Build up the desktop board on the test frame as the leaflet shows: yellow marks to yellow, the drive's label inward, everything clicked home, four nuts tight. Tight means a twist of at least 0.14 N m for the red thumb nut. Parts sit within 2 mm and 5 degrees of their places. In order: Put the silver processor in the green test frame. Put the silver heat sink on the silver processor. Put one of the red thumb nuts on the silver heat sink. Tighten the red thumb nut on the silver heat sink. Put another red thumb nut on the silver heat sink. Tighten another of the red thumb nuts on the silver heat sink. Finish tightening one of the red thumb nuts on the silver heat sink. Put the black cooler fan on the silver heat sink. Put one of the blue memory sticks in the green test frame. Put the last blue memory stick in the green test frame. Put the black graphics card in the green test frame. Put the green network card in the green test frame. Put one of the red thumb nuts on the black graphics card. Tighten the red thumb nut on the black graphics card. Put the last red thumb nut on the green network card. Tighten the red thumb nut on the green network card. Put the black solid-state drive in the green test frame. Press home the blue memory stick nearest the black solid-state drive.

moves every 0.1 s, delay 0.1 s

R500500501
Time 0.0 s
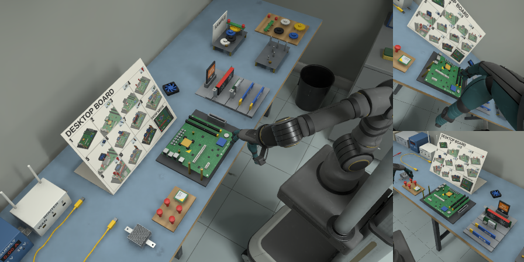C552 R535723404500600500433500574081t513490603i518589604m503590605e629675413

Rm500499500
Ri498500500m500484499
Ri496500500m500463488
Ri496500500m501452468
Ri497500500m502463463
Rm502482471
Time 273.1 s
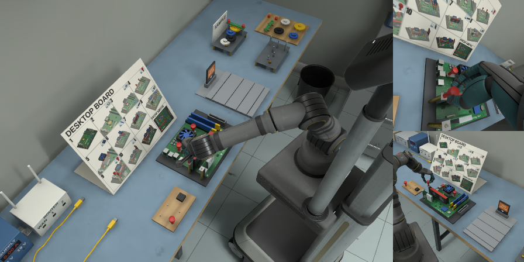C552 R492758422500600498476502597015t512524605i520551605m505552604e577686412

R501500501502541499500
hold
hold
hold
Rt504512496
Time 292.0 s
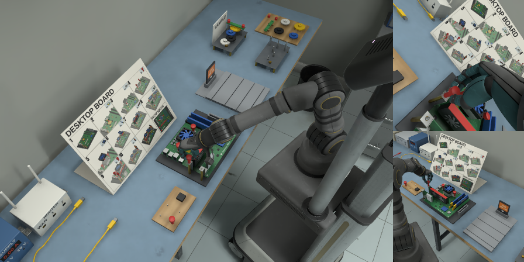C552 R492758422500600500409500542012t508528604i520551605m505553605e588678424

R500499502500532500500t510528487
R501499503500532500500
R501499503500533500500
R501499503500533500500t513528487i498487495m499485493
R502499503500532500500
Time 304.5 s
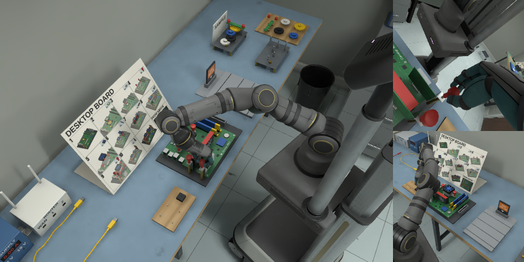C552 R503756416500600500594500467014t512524604i520550606m504551605e551712447

R501505500
hold
R500503500
hold
hold
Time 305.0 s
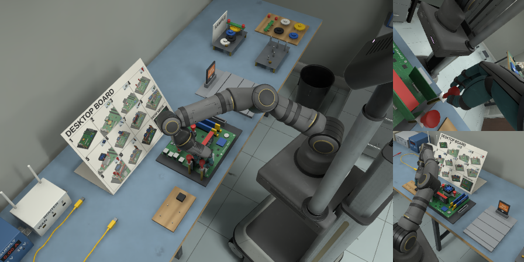C552 R504757416500600501594500467013t512524604i520550606m504551605e551712448

hold
hold
R500499501500501500500t501513496
R499499502500506500500
R499499502500525501500t501512497i499492498m501495498
R500499502500547501500
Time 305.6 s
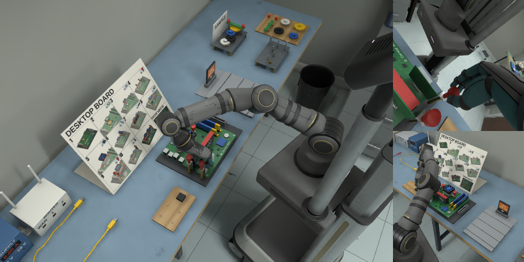C552 R503758416500600501594500466013t512525604i520550606m504551605e551713448

R500498502500564501500t501511497
R500499502499574500500
R500499502499578500500
R500499502498579500500t503510497
R500498502499580500500
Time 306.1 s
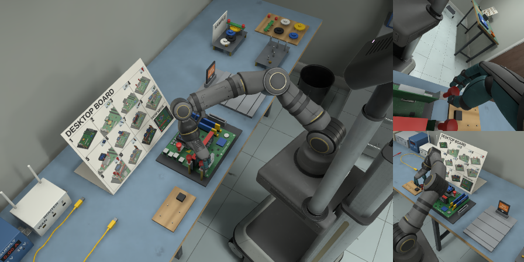C552 R503758415499600501545501411014t511525604i521550606m506552605e563703461

R500499502499580500500
R500499502499580500500
R501499503499579500500
R501500503499576500500t503512497
R501501503500572500500
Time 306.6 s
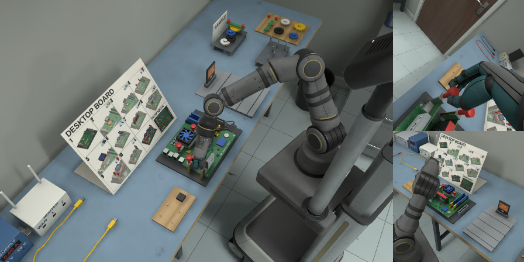C552 R503758415501600501445501416014t511524604i521550606m506551605e586683456

R501500503500565501500
R501499503500556501500t505511497m499494497
R502499502500549502500
R502499502500545502500
R502499501500548501500
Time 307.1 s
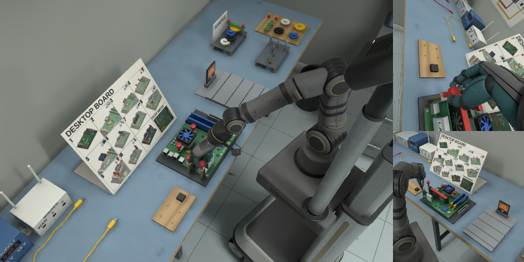C552 R503758416502600500401502485014t512525604i521550606m505552605e597676434

R501499501500552501500
R500498502501558502500t502509498i497490496
R500498502502565502500
R500498502502572502500
R500498502502576502500
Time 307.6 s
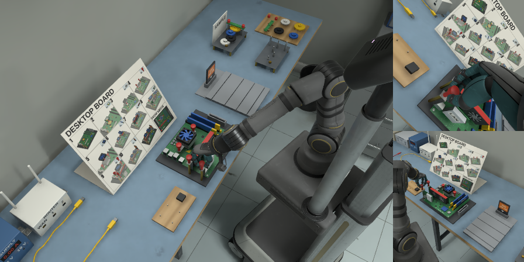C552 R503758416502600498414502551014t513525604i521551606m505552605e592677434

R500498501502578501500
R501499501502579500500
R501499501502579500500
R501499501502579499500t503512497i498493498m500495498
R501499501502572499500e461537480
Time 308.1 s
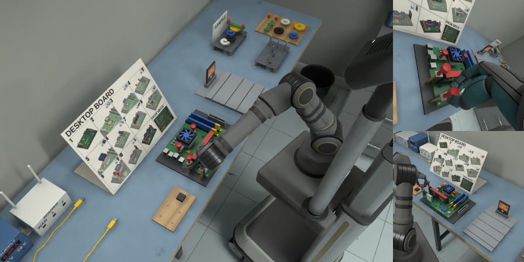C552 R503758416500600498499502600014t512524605i521550605m505551605e569688432

R501499501502551499500
hold
hold
hold
hold
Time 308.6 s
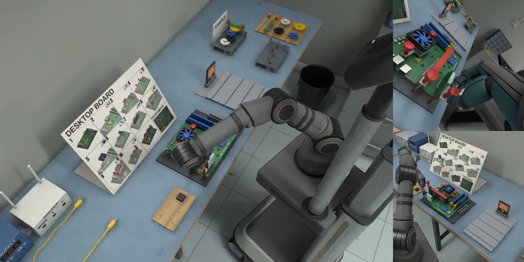C552 R503758416500600500559500581014t512524605i520550606m505551605e559697427

R500498501500501500500
hold
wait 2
R500499501500499500500t503507498i499495498m500496498
R500499501500494500500t501502500i500499500m500499500e505496495
R500499501500475500500t500499500i500501500m500501500
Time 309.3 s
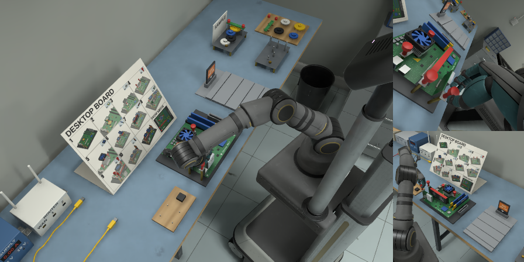C552 R503758416500600500560500580014t512524605i520551606m505551605e559697427

R500499501500453500500t500498500i500501500m500502500
R500499501500436500500t500498500i500502500m500502500
R501499501500427500500t500497500i500503500m500502500
R501499501500423500500t500496500i500507500m500505500
R502499501500422500500t500497500m500504500
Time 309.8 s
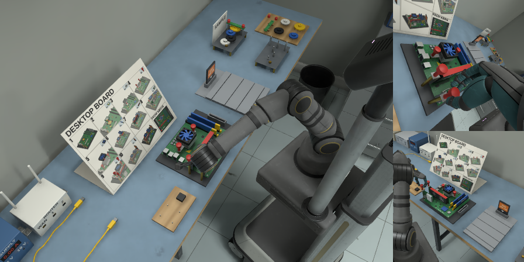C552 R503758416500600500497500600021t512521605i520554606m505554605e569688427

R502499500500422500500t501500500i500504499
R502499500501423500500
R502500500500428500500
R502500501500435500500
R501499501499442501500
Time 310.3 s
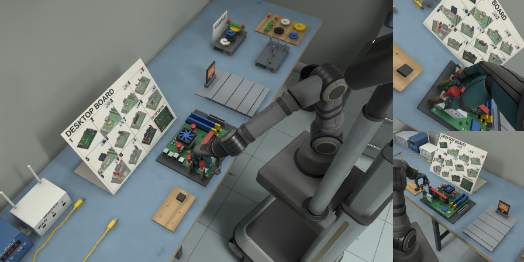C552 R503758415502600500413502550026t513520605i520558605m505558605e591677431

R500498502499449502500
R498497502499454502500
R497497503499458502500
R497497503500458502500
R498498502500455502500
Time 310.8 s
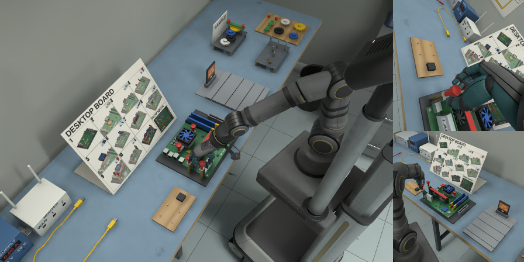C552 R504758416502600500401502487026t513520605i520559605m505558605e598676432

R498498501499450502500
R498498500499444501500
R498498500498435501500
R499498500498428501500
R500499501498424501500
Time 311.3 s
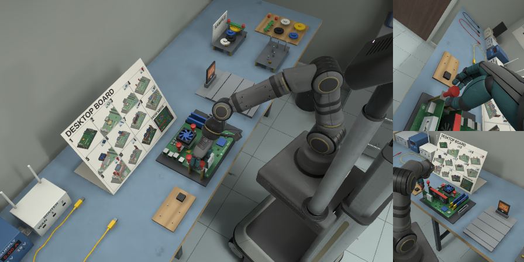C552 R503758416501600501434502425026t513520605i520559605m505558605e591678439

R501499502499422501500
R501500503499422500500
R501501503500422500500
R500501503500422499500
R500501503501422500500
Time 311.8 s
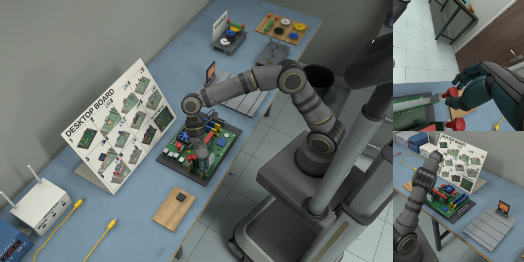C552 R503757415499600500530500405026t513520605i520559605m505558605e570691451

R500501502501422500500
R501501502501433499500t500507500i500495500m500495500
R501500501501455499500
Rm500495500
Rt500501500i500495500m500494500
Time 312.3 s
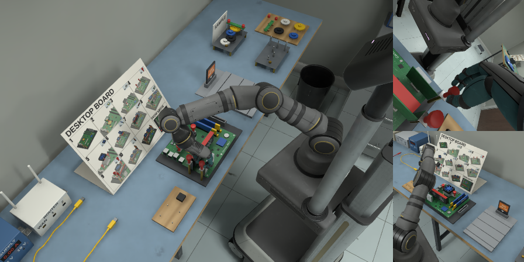C552 R503758416500600499592500462017t513525605i520555605m505555606e554706444

Ri500495500m500499499
R500500501501500500500m500500499
R500500501501511500500t500506499i499499500m500497499
R500500501501533500500t500510498i499498499m500494499
R500500501500554500500t500511497m500493498
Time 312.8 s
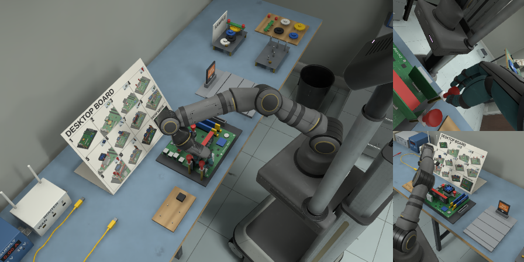C552 R503758416500600500592500461015t513525605i521552606m505554606e553707443

R501499501500569500500t501510497i499496498
R501499500499576500500t501510497i499495498m500493497
R500499500499578500500t501511496
R500499501499579500500t501512496m500493497
R500499501499579500500
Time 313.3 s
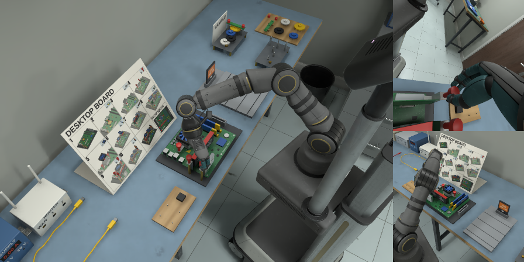C552 R503758416500600501527501404014t513525605i520552605m506553606e566694452

R500499502500579500500
R500499502500579500500m499494498
R500499502500575500500
R500499503500568501500
R500500503500561501500
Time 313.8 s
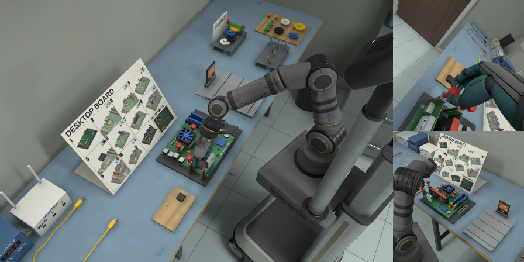C552 R503758415501600501431501428014t513525605i520551605m505552606e588679443

R500499503500554501500
R500499502500548501500
R500499502500544501500
R500499501500541501500
R500499501500543501500
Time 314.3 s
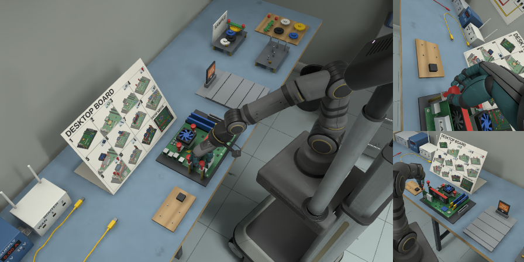C552 R503758416501600500401501488014t514526604i521553605m505553606e598676432

R500499502501548501500
R499499502501554501500
R499499503502562501500t500510497i499494498m500491497
R499498503502569501500
R499498503502574501500
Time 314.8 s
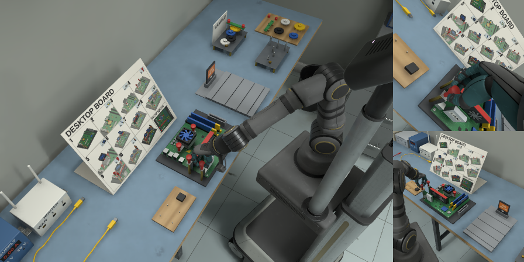C552 R503758415502600498415502553014t513527604i521553605m505553606e594676431

R500499503502577501500
R500499502502578501500
R501499502502579500500
R501499502502579500500t501513496i499497499m500494497
R501499501501577499500
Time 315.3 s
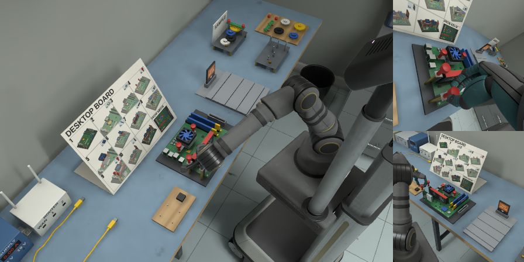C552 R503758416500600499502501600014t512525605i521551604m505552606e572686428

R501499501501559499500
R501499501501536499500
hold
R501499501500506500500
hold
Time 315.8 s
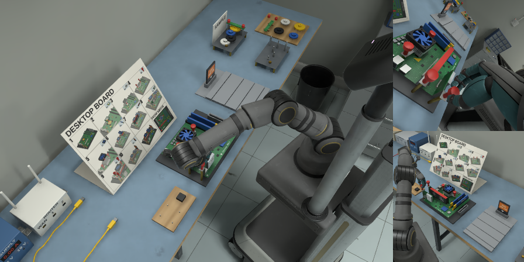C552 R503758416500600500560500580014t512525605i520551605m506553606e560697425

hold
R501499501500499500500t502511497m499494498
R501499501500494500500t501505499i500499500m500498499
R501499502500475500500t500499500i500501500m500501500
R501499502499453500500i500501500
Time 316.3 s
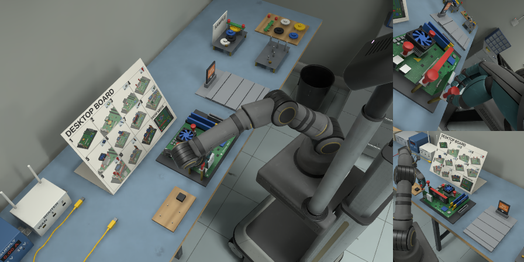C552 R503758416500600500558500581015t513525605i521552605m506553606e560697425

R501499502500436500500t499498500i500502500m500502500
R501499501500427500500t499498500i500503500m500503500
R501499501500423500500t499497500i500504500m500504500
R501499500500421500500t499497500i500502500
R501499500500421500500
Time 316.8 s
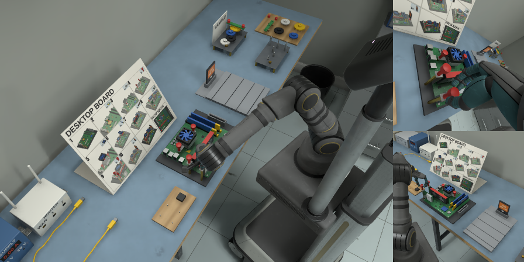C552 R503758416500600499477501597023t513521605i520555605m506557606e573685428

R502499500501422501500t500499500i500501501m500502500
R502499501501428501500t500501500m500501500
R502500501500434501500i500502500
R501499501499441501500
R500498502499448501500
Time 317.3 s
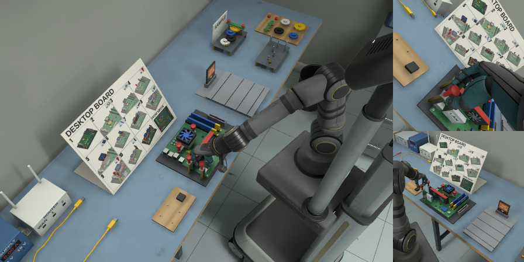C552 R504758415502600500407502536025t512520605i521557605m506559606e594676431

R499497502499454502500
R498498503500458502500
R497498503500458502500
R497498503500455502500
R498498501499450502500
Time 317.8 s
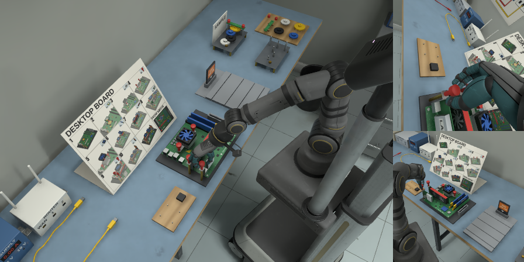C552 R504758416502600501403502476025t512520605i521558605m506559606e598676432

R498498500498444501500
R499498500498436501500e463514537
R499498500498428501500
R500498501498424501500
R500499502499422501500
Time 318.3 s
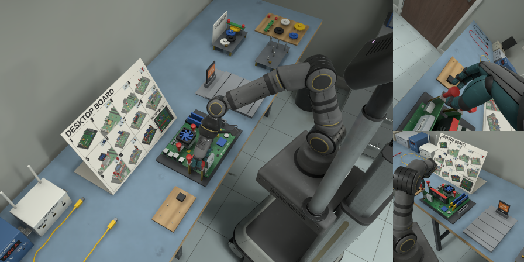C552 R503758415501600501450501414025t512520605i521558605m506559606e587679442

R500500503499422500500
R500501503500422500500
R500501503500422499500
R501501503501422500500
R501501502501422500500
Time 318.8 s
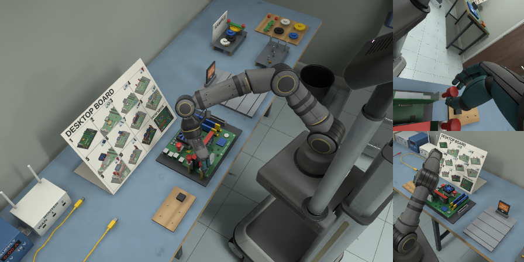C552 R503758416499600499549500413025t512521605i521558605m506559606e566695452

R501501502501432499500t500507499i499496500m500494499
R501500501501455499500
Rt500506500m500494500
Rt500499500i500496500m499500500
Ri500496500
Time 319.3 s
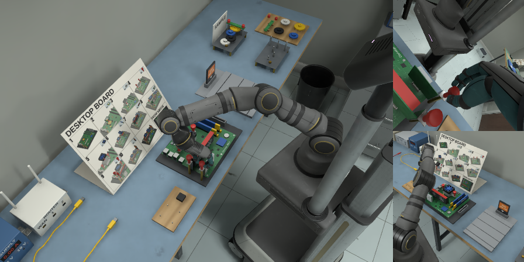C552 R503758416500600499593500464017t512525605i520554605m506554606e553707443

Ri500496500
R500500501501511500500t500502500i500501500m500499500
R500500501501533500500t501506498i500499499m500497499
R500500501500554500500t501507499
R500499501500569500500i499497499
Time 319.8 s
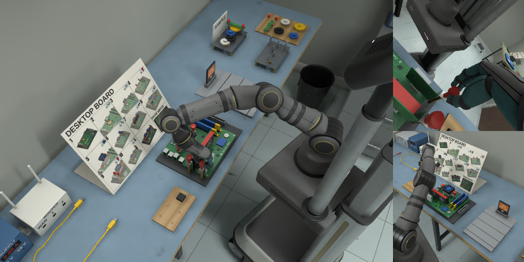C552 R503758416500600501587500450016t512525604i520553605m505554605e554706444

R501499501499576500500t501506499m500497499
R501499501499579500500t501507498i499496499m500496499e554452511
R501499501499579500500t501508498i499495499
R500499501499579500500t501510497
R500499502499579500500t501511497m500496499
